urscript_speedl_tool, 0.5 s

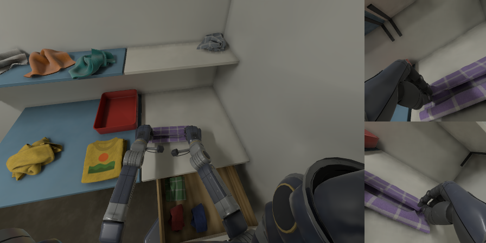R 27 657 418, -14 86 49, -1 -50 87, 0, tips 16 55 119, 26 57 126, 3 52 125, -13 48 121, -27 50 109. L -171 647 421, 10 86 51, 11 50 -86, 0, tips 11 -30 125, 20 -38 121, 4 -41 120, -13 -46 122, -28 -49 109. Base. Head -10 52. Camera 1440, 0 79 61, 100 0 0

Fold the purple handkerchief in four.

speedl(in_tool([0.001, 0.001, 0.002, 0.09, -0.02, 0.00]), a=5) # right
rq_move(255) # right
set_thumb([0.000, 0.000, 0.000]) # right
set_index([0.001, -0.002, -0.001]) # right
set_middle([0.000, -0.003, -0.001]) # right
set_ring([0.000, -0.003, 0.000]) # right
set_little([0.000, -0.003, 0.000]) # right
speedl(in_tool([0.000, -0.001, 0.005, -0.08, 0.00, 0.01]), a=5) # left
rq_move(255) # left
set_thumb([0.000, 0.000, 0.000]) # left
set_index([0.000, 0.000, 0.000]) # left
set_middle([0.000, 0.000, 0.000]) # left
set_ring([0.000, 0.000, 0.000]) # left
set_little([0.000, 0.000, 0.000]) # left
set_base([0.000, 0.000, 0.000])
set_head([0.00, 0.00])
